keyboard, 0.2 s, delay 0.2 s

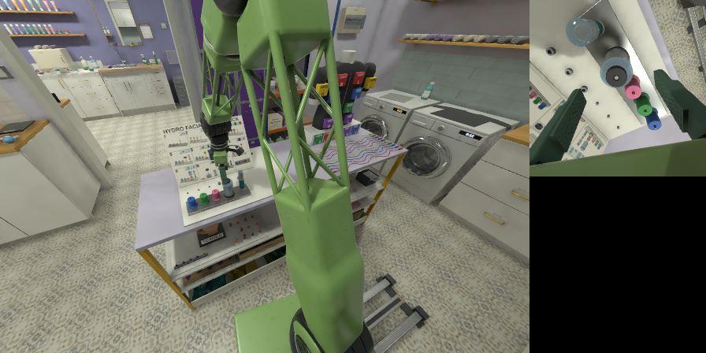R -176 498 606, 0 100 0, 15 0 -99, 89. Base. Head -16 40. Camera 1495, 0 64 77, 100 0 0

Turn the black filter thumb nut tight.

> a2 r13 s1 q16
